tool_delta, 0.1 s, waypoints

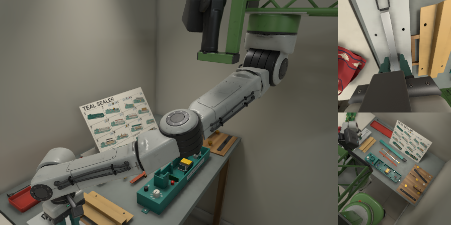R -275 573 478, 0 100 0, 55 0 84, 29. Base. Camera 617, 1 37 93, 100 -3 0

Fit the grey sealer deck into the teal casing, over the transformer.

R502498513500500500471 B500500500
